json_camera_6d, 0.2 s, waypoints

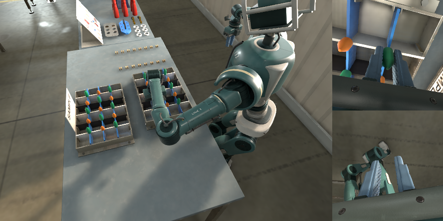R 411 -435 1319, 0 65 76, 82 -44 37, 24. L -57 -24 1094, 0 64 77, -96 22 -18, 17. Base. Camera 898, 0 -65 -76
{"right": {"position": [0.411, -0.435, 1.319], "rotation": [-0.573, -0.623, 0.532, 0.819, -0.437, 0.371], "gripper": 0.024}, "left": {"position": [-0.057, -0.024, 1.094], "rotation": [0.284, 0.735, -0.616, -0.959, 0.220, -0.180], "gripper": 0.017}, "base": [0.000, 0.000, 0.000]}

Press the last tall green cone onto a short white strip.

{"right": {"position": [0.411, -0.435, 1.319], "rotation": [-0.574, -0.623, 0.532, 0.819, -0.437, 0.371], "gripper": 0.024}, "left": {"position": [-0.057, -0.018, 1.102], "rotation": [0.284, 0.735, -0.616, -0.959, 0.219, -0.181], "gripper": 0.000}, "base": [0.000, 0.000, 0.000]}
